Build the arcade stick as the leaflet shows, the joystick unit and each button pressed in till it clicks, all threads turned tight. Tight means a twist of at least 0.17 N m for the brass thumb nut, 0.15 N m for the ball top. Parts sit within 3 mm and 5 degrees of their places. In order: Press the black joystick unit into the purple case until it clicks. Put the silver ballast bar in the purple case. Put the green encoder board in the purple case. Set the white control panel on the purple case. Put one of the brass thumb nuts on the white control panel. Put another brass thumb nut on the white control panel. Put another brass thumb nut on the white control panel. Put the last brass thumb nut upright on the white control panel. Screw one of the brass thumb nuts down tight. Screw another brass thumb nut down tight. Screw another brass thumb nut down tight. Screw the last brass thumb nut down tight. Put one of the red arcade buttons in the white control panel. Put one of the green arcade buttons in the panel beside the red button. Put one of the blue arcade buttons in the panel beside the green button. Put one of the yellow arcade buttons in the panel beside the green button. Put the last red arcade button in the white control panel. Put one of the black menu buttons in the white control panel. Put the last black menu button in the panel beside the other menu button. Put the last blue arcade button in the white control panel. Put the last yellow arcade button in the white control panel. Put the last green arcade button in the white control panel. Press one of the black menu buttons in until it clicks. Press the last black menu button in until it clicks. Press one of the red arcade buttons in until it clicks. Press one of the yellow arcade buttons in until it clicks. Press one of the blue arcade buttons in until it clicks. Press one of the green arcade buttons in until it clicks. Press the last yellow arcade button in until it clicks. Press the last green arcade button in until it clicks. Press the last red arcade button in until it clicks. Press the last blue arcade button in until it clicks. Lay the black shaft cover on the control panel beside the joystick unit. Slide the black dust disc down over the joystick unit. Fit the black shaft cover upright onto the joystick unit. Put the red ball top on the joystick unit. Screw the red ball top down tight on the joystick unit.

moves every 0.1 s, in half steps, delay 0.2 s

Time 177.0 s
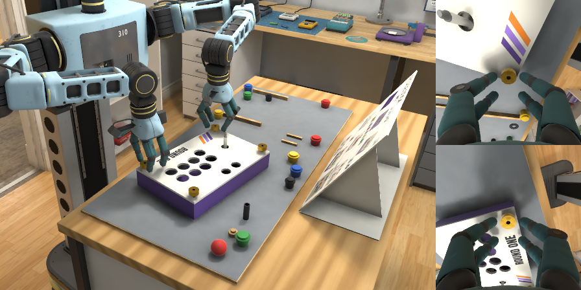C531 R460648480506600506427500569035t519474631i519526631m481525631r481475631e389588442 L502648531501600508401500514034t519525631i519475631m481475631r481526631e522582600

R478500504500360500500e502502499 L480498492502362499500e499492496
R478500499500360500500e502500499 L483498487500360500500e497486499
R479500495500360500500e502502499 L486498484500360500500
R480500492500360500500e502506499 L489500483501360502500
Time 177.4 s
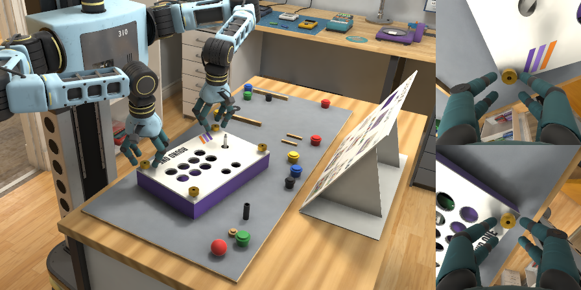C531 R457648481499600508401500488035t519474631i519526631m481525631r481475631e389589442 L498648530495600506425500434034t519525631i519475631m481475631r481526631e522581600

R483498487500360500500e500500500 L493498481500362500500
R486498484500360500500 L498500482500362500500
R491498482500362500500 L502498482500362500500
R496498482500362500500 L507498483500360500500
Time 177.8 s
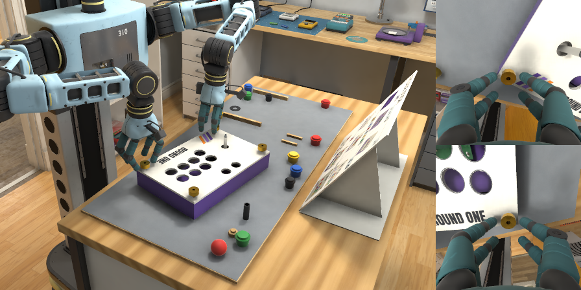C531 R453648479493600505445500416035t519474631i519526631m481525631r481475631e389589442 L497648527492600500503500400034t519525631i519475631m481475631r481526631e521579600

R500500481500360500500 L512498485500360500500e497484497
R504500482500360500500 L515500488500360500500e497484497
R507500483500360500500 L516498492500362500500e495480498
R512500485500360500500 L518500498500362500500e495482498
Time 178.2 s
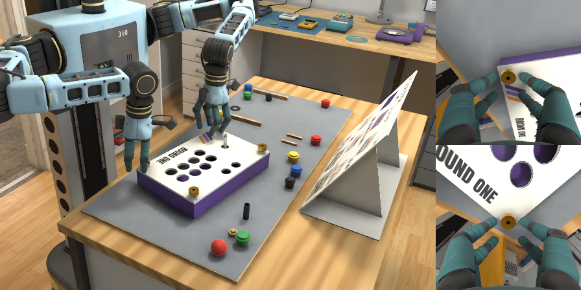C531 R453648475492600498529500404035t519474631i519526631m481525631r481475631e389590441 L498648523495600493578500438034t519525631i519475631m481475631r481526631e521577599

R516498490500360500500 L520498501500360500500e494482496
R519498493499360498500 L519498506500360500500e494482496
R518498498499362498500 L518498508500360500500e494482496
R515498501499378498500t500509500i500491500m500491500r500509500 L514500510500378500500t499491500i500510499m500509500r500491500e496488495
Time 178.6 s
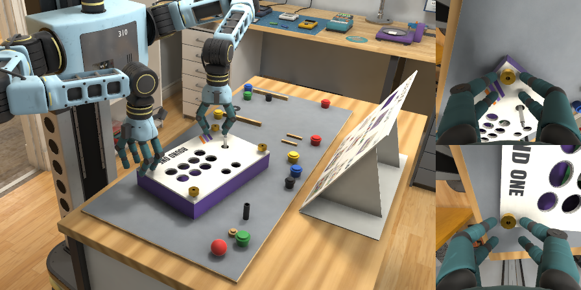C531 R455648472496600493592500461035t519474631i519526631m481525631r481475631e389590441 L502648523502600492598500520034t519525631i519475631m481475631r481526631e520573599

R509498501500420500500t500503499i500496499m500496499r500504499 L507500508500420500500t499495499i500510497m500509498r500491498e496490495
R504500501498460501500t500513496i500481494m500481494r500519494 L502500506500460500500t500499500i500503500m500502500r500498500
Rt500505500i500496500m500495500r500504500 Lt500496500i500499500m500504500r500496500
Rt500503501i500502501 Lt500497501m500503501
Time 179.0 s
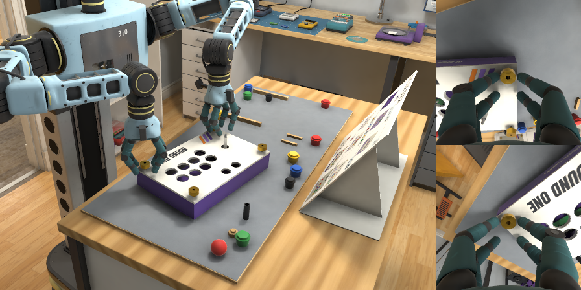C531 R458648472502600492597500526025t519479631i519521631m481520631r481480631e389590441 L505648524506600494565500576023t518520630i519481630m481481630r481519630e519571598

Rt500496501m500501503r500499503
Rt500509496i500483494m500487495r500513495 Lt500501500m500504500r500496500
Rt500522489i500465482m500469482r500531482 Lt500493497i500511496m500510496r500490496
Rt500533481i500454467m500459467r500542467 Lt500485494i500522491m500520490r500480491
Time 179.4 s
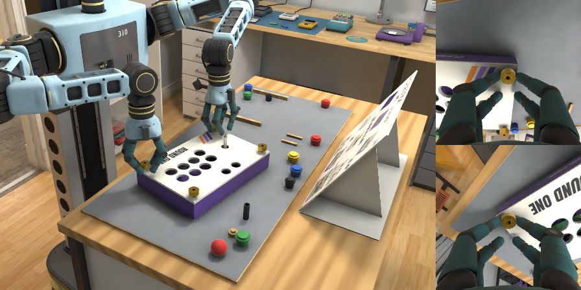C531 R458648472502600492596500529024t519480631i519521631m481515631r481485631e389590441 L505648524507600495562500578023t518518631i519479631m481484631r481517631e519571598

R499498503500502500500i500456468m500467473r500533473 L498498501500504500500t500484493i500524490m500521489r500480490
R492498501500538500500t499530483r500532474 L493498498500540500500t500484494m500515492
R485498501500584500500 L489498493500586500500t500482493i500527488m500516492r500484492
R480498503500620500500e500492500 L482498492500620500500t500479490i500531484m500520488r500480488
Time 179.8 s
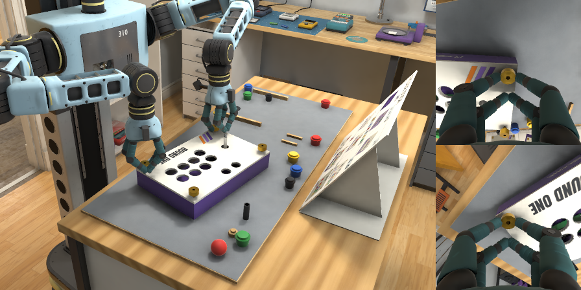C531 R458648472502600492596500527016t519484629i519516630m481505627r481495626e389590441 L505648524506600495564500577018t518516630i519482630m481495626r481506626e519572598

R479498506500634500500 L479498495498636501500t500476488i500536479m500524484r500476484
R480498509500638500500 L477498500498640501500t500473485i500539475m500527480r500473480
R481498513500638500500 L478498504497640499500t500471483i500542471m500530476r500470476e504516501
R485498516500638500500 L477498508499640498500t500470482i500543469m500531474r500468474e504512501
